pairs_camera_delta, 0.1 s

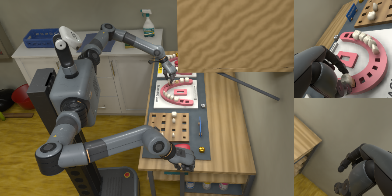R 148 275 1061, 9 73 68, 100 -7 -6, 13, tips 17 26 123, 25 66 125, 6 44 75, -13 40 67. L 158 -124 1836, 10 72 68, -73 -42 55, 10, tips 17 -28 123, 25 -63 125, 6 -45 64, -14 -43 57. Camera 1270, -9 -72 -69

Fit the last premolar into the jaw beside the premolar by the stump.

R: position x=+0 y=+0 z=+0 rotation rx=-0.1 ry=-0.1 rz=+0.1 grip=+1 thumb thumb_x=+0 thumb_y=-1 thumb_z=+0 index index_x=+0 index_y=+0 index_z=+0 middle middle_x=+0 middle_y=-1 middle_z=+0 ring ring_x=+0 ring_y=+0 ring_z=+0 | L: position x=+1 y=+4 z=+4 rotation rx=+0.0 ry=+0.0 rz=-0.1 grip=-10 thumb thumb_x=+2 thumb_y=-10 thumb_z=-2 index index_x=-1 index_y=+9 index_z=-2 middle middle_x=+0 middle_y=+1 middle_z=+1 ring ring_x=+0 ring_y=+0 ring_z=+0
